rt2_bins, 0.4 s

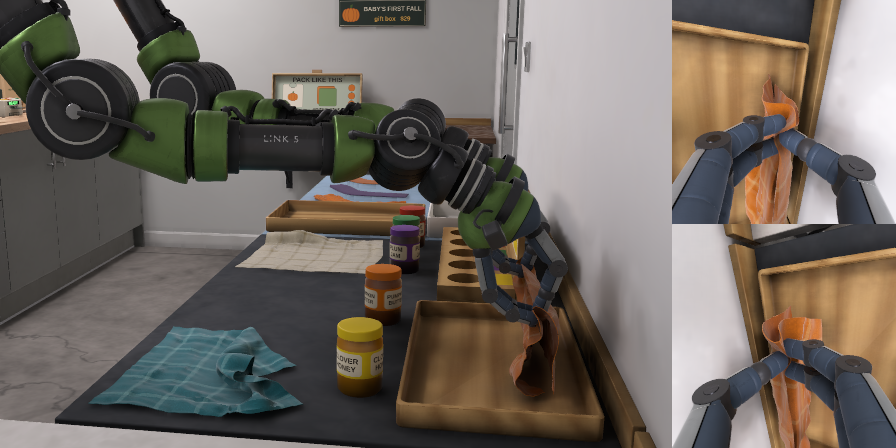R 760 -75 117, 39 0 -92, -92 1 -39, 0, tips 0 -5 142, 12 6 145, -12 6 145. L 761 120 118, 39 0 -92, 92 0 39, 0, tips 0 5 142, 12 -7 145, -12 -7 145. Base. Camera 675 -931 399, -16 96 -21, 99 16 0

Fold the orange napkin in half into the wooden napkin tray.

0 99 128 97 127 105 128 255 128 128 128 128 128 128 128 128 128 99 128 97 128 105 129 255 128 128 128 128 128 128 128 128 128 128 128 128
